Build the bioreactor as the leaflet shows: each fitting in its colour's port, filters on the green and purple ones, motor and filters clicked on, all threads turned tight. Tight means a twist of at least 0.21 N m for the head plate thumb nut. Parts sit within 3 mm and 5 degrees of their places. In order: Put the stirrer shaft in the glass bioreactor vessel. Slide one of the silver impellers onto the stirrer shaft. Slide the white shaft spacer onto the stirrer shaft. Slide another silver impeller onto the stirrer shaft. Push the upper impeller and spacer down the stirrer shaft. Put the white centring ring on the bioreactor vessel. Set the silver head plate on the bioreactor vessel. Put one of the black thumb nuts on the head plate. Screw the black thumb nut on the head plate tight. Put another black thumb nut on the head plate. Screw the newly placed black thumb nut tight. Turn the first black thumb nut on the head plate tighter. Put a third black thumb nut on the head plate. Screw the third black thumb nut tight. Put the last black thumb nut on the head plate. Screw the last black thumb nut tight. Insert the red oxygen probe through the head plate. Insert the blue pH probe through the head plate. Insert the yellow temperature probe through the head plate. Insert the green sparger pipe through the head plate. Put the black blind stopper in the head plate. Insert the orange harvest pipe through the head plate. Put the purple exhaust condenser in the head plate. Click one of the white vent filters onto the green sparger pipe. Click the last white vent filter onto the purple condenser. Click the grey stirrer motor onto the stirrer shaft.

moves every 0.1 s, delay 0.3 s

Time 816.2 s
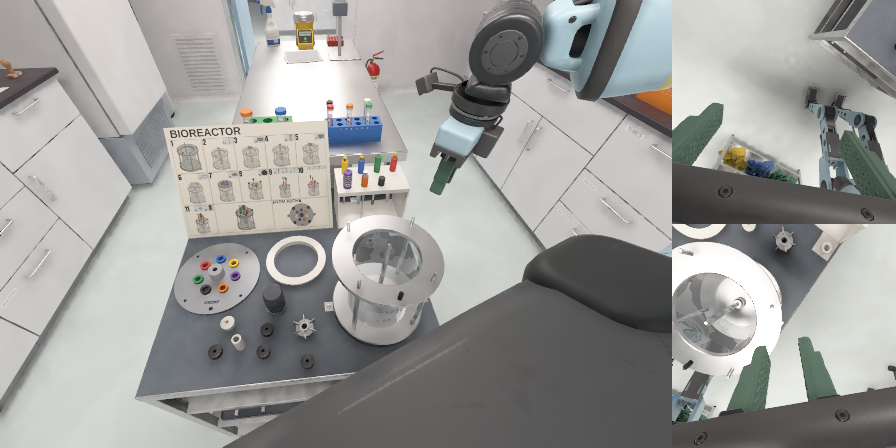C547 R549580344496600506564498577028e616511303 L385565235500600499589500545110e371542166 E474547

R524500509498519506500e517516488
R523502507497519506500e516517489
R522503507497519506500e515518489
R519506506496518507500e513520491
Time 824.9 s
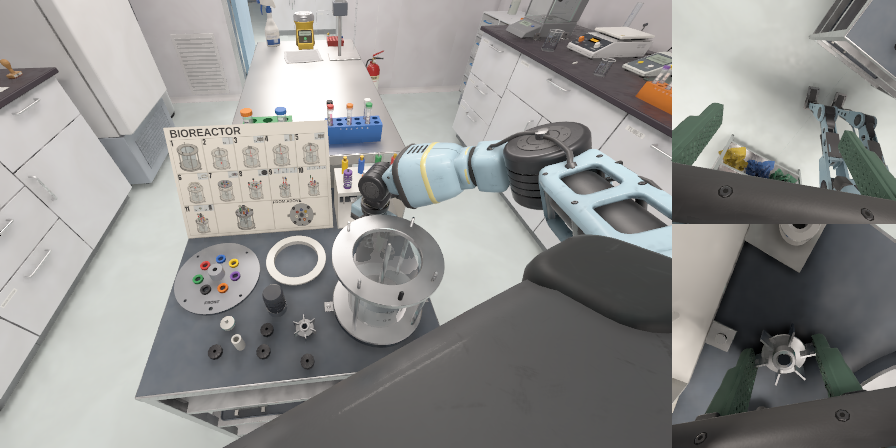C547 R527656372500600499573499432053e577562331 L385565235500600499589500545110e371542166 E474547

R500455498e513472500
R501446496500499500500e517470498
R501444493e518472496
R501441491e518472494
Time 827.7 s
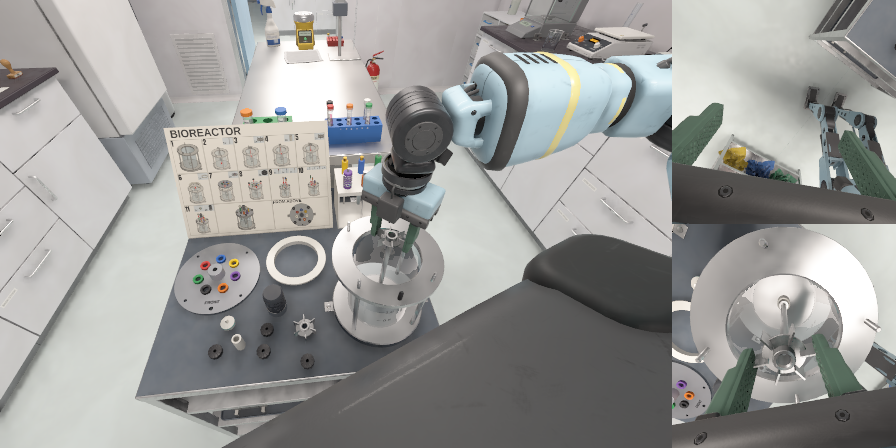C547 R527600328500600498580499440053e603534322 L385565235500600499589500545110e371542167 E474547

R500515500
R502524500
R502529501
R502532500
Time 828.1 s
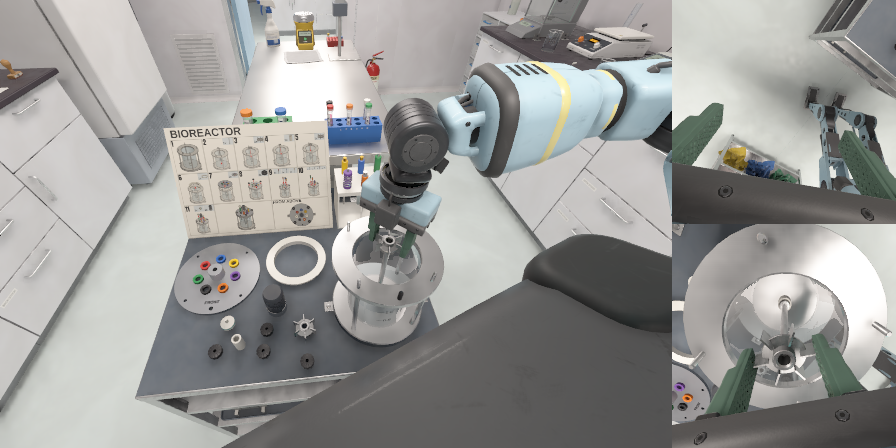C547 R527603328500600499580499440053e602534323 L385565235500600500589500545110e371542167 E474547

R501534500
R501531500
R502526500
R502519500
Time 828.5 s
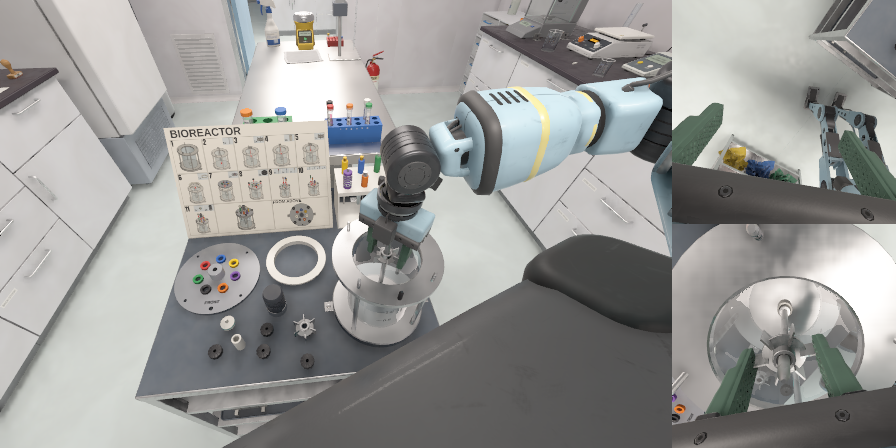C547 R527613328500600499580499440053e601538324 L385565235500600499589500545110e371542167 E474547

R501514499
hold
R502507500
hold
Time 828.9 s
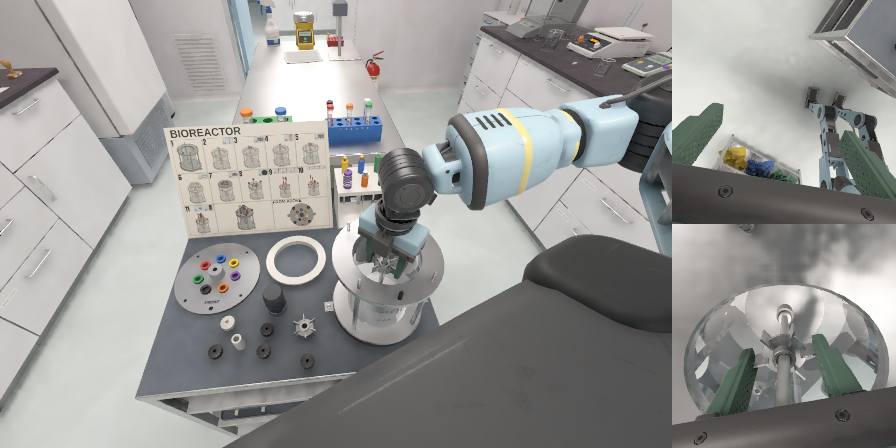C547 R527621328500600499580499439053e600542325 L385565235500600499589500545110e371542167 E474547

hold
R501502500
R500500500500500499511
hold
R500499501500500500500
hold
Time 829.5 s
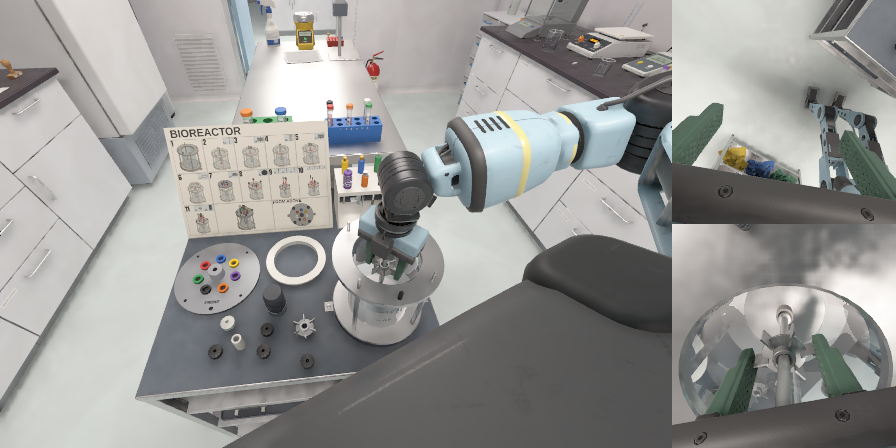C547 R527621328500600499580499439053e600542325 L385565235500600499589500545110e371542167 E474547

R500500500
hold
hold
hold
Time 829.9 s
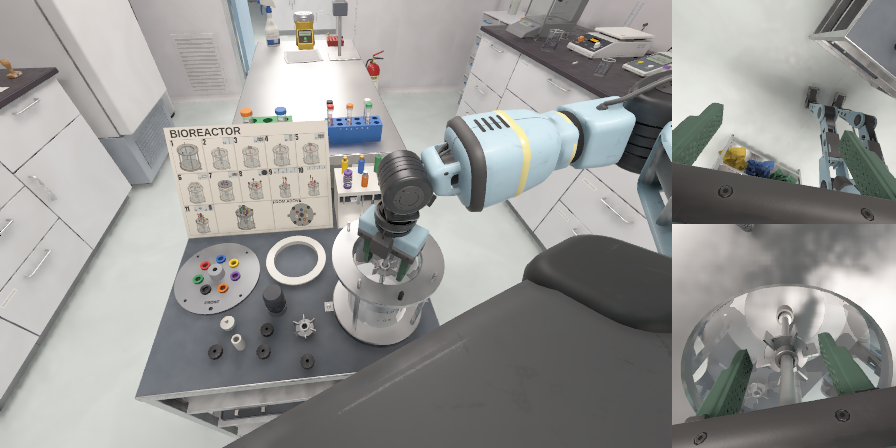C547 R527621328500600499580499439064e599542325 L385564235500600500589500545110e371542167 E474547

R500493500e501493499
R500485500
R500477500
R500472500
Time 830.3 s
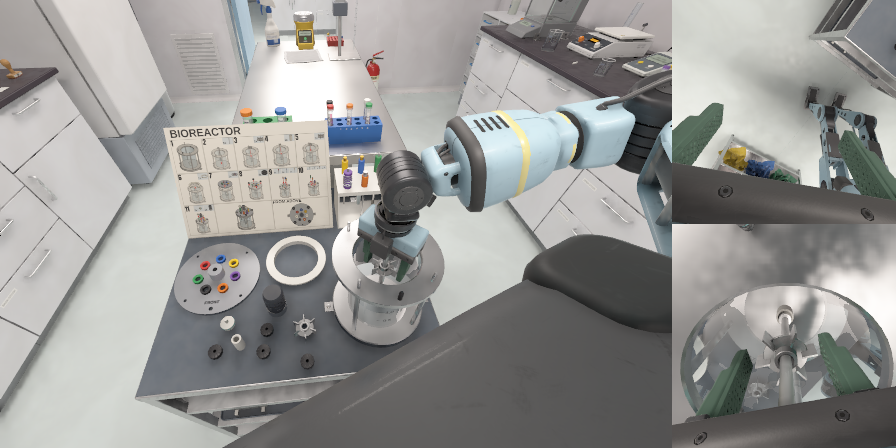C547 R527621328500600499580499439064e599542325 L385565235500600500589500545110e371542167 E474547

R500466500
R499464499
R491463497500499500500e494483500
R481467494500498500472e483479504
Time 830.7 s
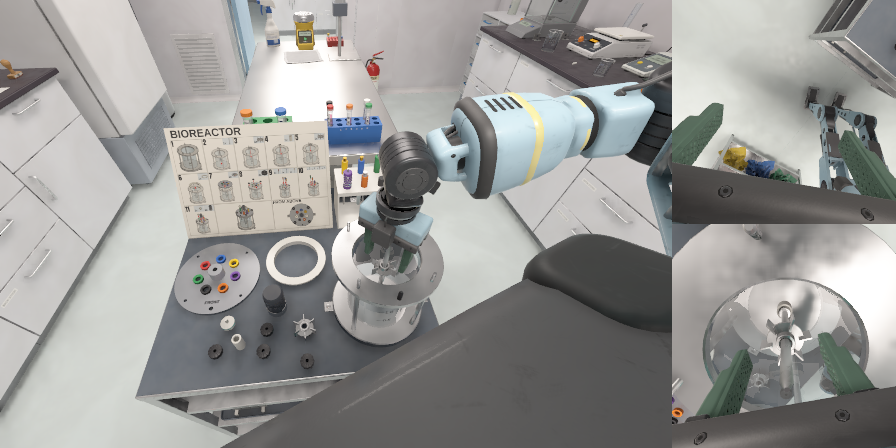C547 R527612328500600499580499440064e601538324 L385565235500600499589500545110e371543167 E474547

R465485488500498500500
R451503484500497500500
R447520481499496499500
R447522483500497500500e440502514
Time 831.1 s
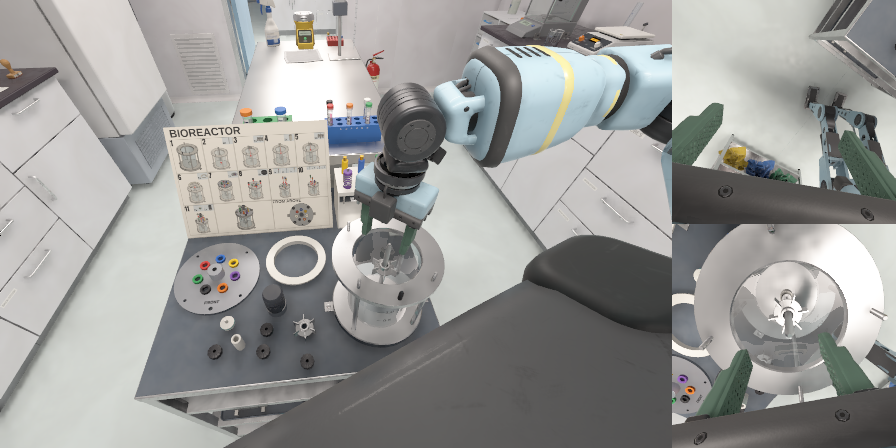C547 R523596326500600499581499441060e598531324 L385565235500600499589500545110e371542167 E474547

R449526483500497500500
R451528483500497501500
R452530483500497501500
R452532484501497501500e445517498
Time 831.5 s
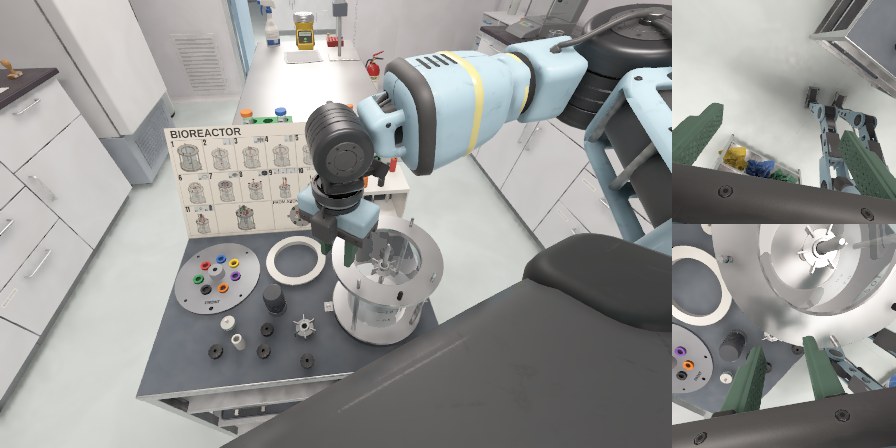C547 R501602319501600499583498444036e574530331 L385565235500600499589500545110e371543167 E474547

R453533484501496501500e446519494
R454534485500497500500e450523490
R455536485500497500500e452526486
R458537486501497501500e456527484
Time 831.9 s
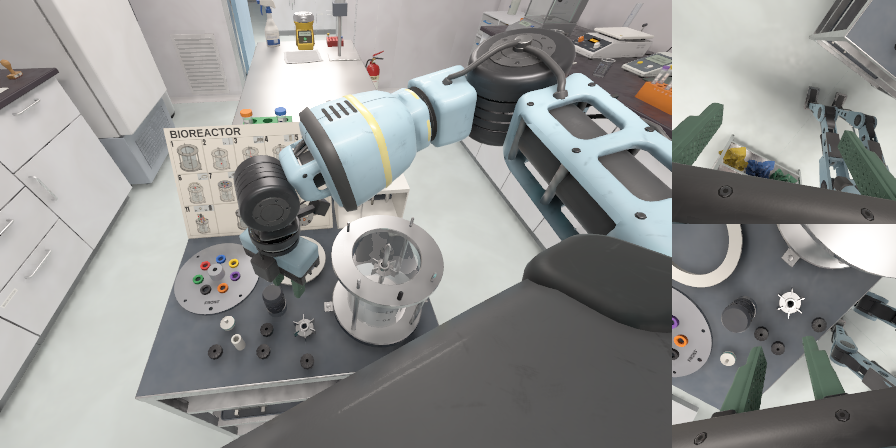C547 R480615312501600499586498448036e549536332 L385565235500600499589500545110e371542166 E474547

R465536488e464527484
R473532491500498501500e473524485
R484523496
R492517499
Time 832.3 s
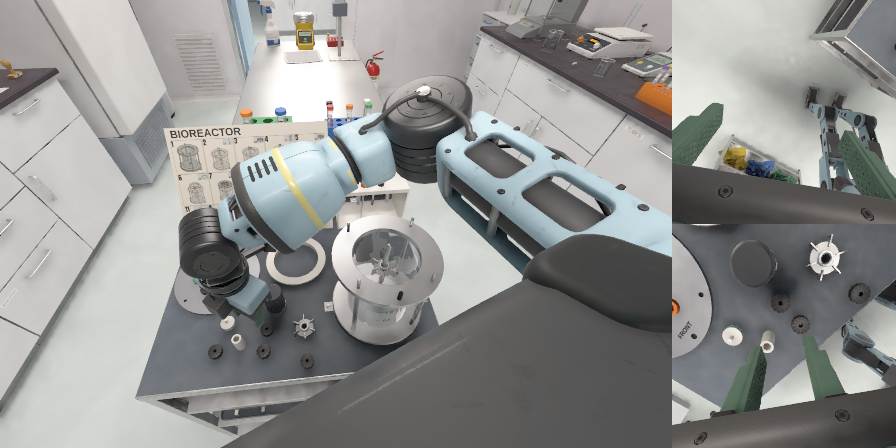C547 R460630305502600499588498453036e527547326 L385565235500600499589500545110e371542167 E474547

R497508501
R500503500
hold
hold
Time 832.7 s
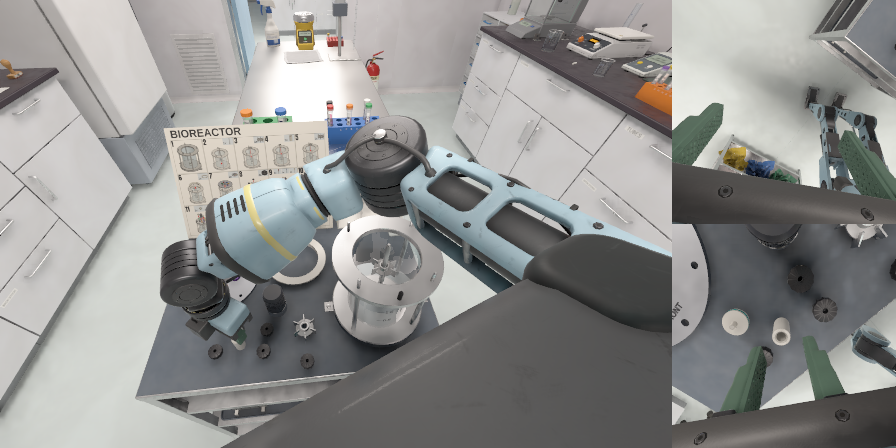C547 R452642303501600499589498454036e519556321 L385565235500600499589500545110e371543167 E474547

R500506501
R500513502501500500500
R500520501
R500523501
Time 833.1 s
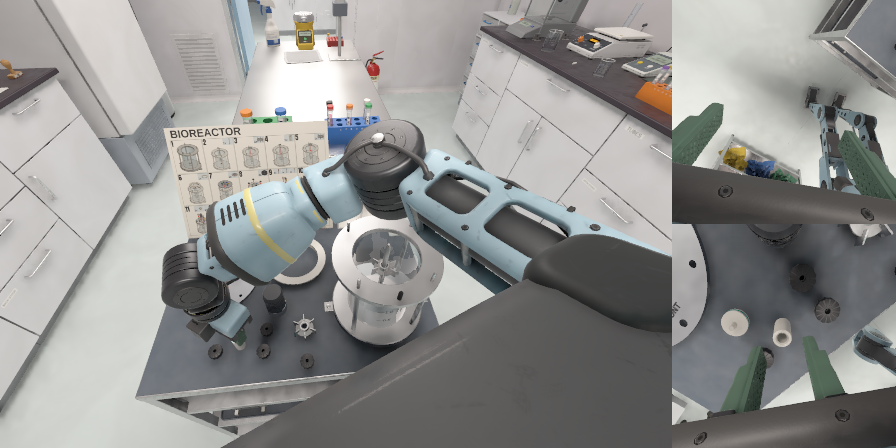C547 R452642303501600500589499454036e519556321 L385565235500600499589500545110e371542167 E474547

R500521501
R501515500
R500508500
R500504500
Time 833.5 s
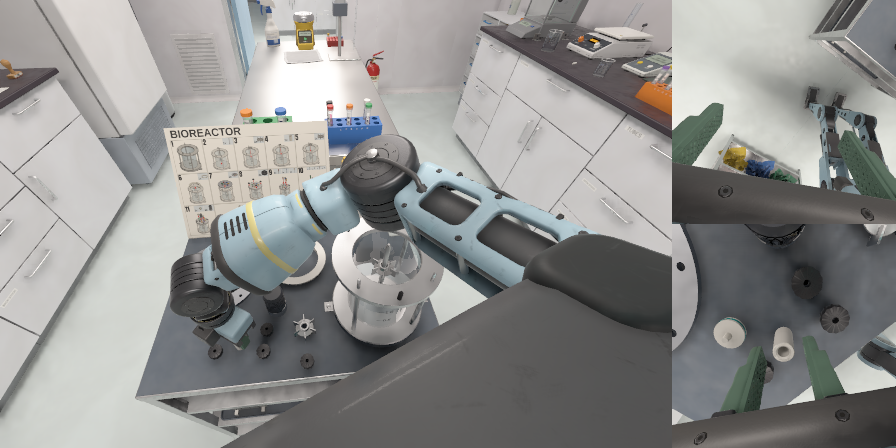C547 R452651304501600500589499454036e518563319 L385565235500600499589500545110e371543167 E474547

hold
hold
R500500500500500500472
hold
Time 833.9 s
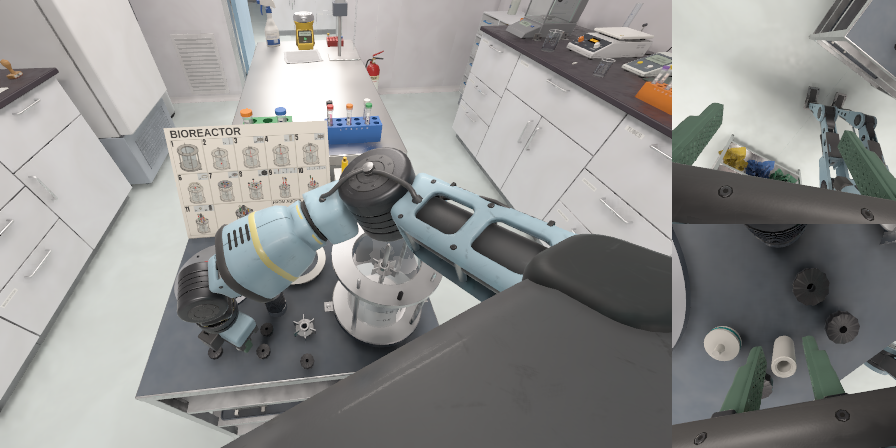C547 R452654304501600500589499454036e518565319 L385565235500600499589500545110e371543167 E474547

hold
hold
hold
hold
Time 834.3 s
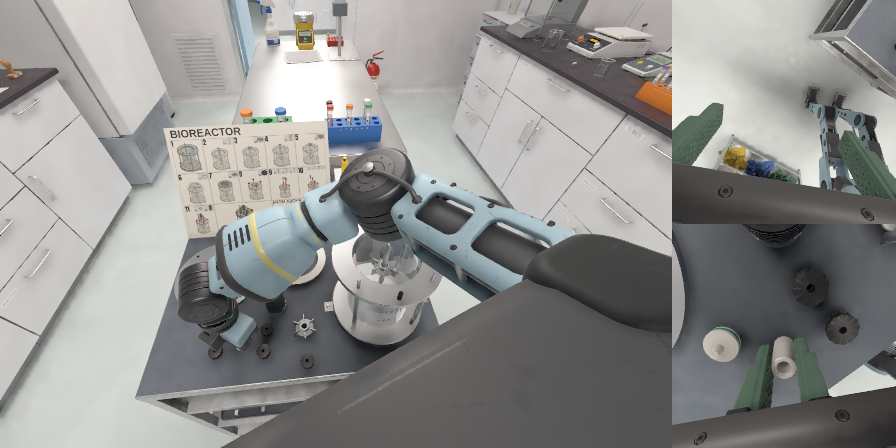C547 R452654304501600500589499454020e518565319 L385565235500600499589500545110e371543167 E474547

R500491500
R501480500e502484505
R507467503e508474510
R515456506e517469515
R524450510e528465518
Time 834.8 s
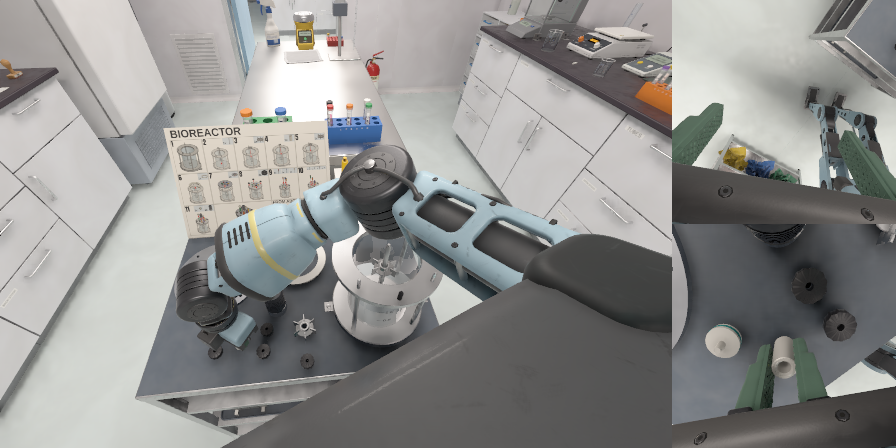C547 R452650303501600501589499454019e518561320 L385565235500600499589500545110e371542167 E474547

R533451512e536465518
R539454514e542467516
R543458515e546471514
R545460517e550473511
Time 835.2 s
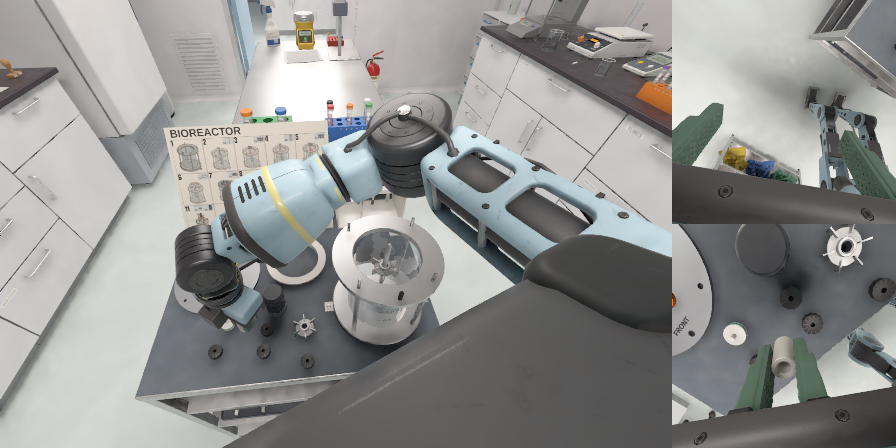C547 R460632306501600501589500454019e525550325 L385565235500600500589500545110e371543167 E474547

R548463518e553477507
R549465518e556480503
R551468519e558484499
R552471519e560488495
